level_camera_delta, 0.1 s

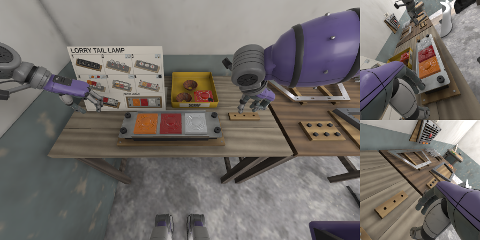R 251 361 311, 0 100 0, 96 0 28, 36, tips 15 21 124, 24 72 125, 6 72 126, -10 41 66. L -331 361 308, 0 100 0, -96 0 -27, 36, tips 15 -21 124, 24 -73 125, 6 -72 125, -10 -40 66. Base. Head 0 54. Camera 515, 0 81 58, 100 0 0

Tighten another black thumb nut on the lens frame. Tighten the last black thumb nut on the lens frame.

done
